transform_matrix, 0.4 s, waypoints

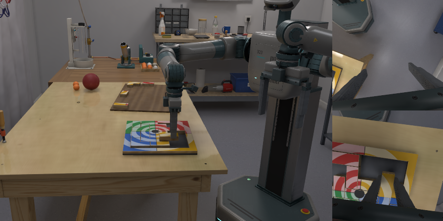R 676 -22 59, 0 0 -100, 53 85 0, 38. L 603 427 258, 0 0 -100, 0 100 0, 128. Base. Camera 1484 1032 620, -56 -76 -33, -81 58 2
right matrix: -0.845 0.534 -0.003 0.676 0.534 0.845 0.000 -0.022 0.002 -0.001 -1.000 0.059; gripper: 0.038
left matrix: -1.000 -0.001 -0.002 0.603 -0.001 1.000 -0.001 0.427 0.002 -0.001 -1.000 0.258; gripper: 0.128
base: 0.000 0.000 0.000

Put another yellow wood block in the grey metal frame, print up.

right matrix: -0.844 0.537 0.000 0.677 0.537 0.844 -0.005 -0.022 -0.003 -0.004 -1.000 0.049; gripper: 0.026
left matrix: -1.000 -0.001 -0.001 0.603 -0.001 1.000 0.000 0.427 0.001 0.000 -1.000 0.258
base: 0.000 0.000 0.001
